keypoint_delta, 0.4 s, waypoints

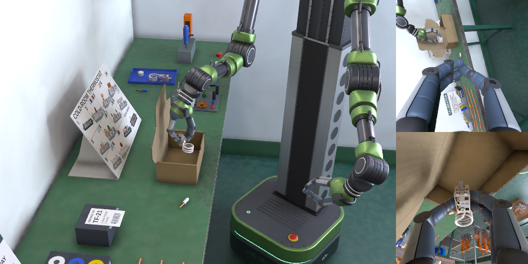R -58 1125 1692, -2 99 -17, 86 10 50, 19, tips 0 -16 144, 12 19 147, -12 19 147. L 359 1091 1339, -72 43 55, 26 90 -36, 0, tips 0 3 144, 12 -5 146, -12 -5 146. Base. Camera 2068, 0 54 84, 100 0 0

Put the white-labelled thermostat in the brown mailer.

R498565502512501506487498492t500517493i500482493m500482493 L500500500501504499499495502t500500500i500502500m500502500 B500500500
